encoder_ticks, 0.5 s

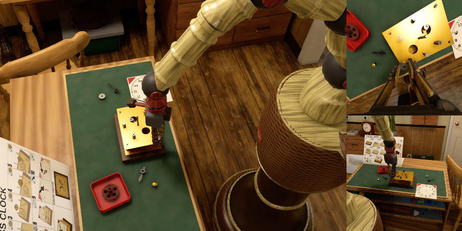R joints -4 22 36 90 0 31 -164, 581 41 114, 0 0 -100, -20 -98 0, 23. Torso joints 385. Base. Camera 556 718 1220, -3 -57 -82, -100 1 3
2000,2297,2463,3076,2047,2400,182,23,385,0,0,2048

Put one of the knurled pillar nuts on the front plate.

2001,2300,2464,3074,2047,2398,181,13,385,0,0,2048
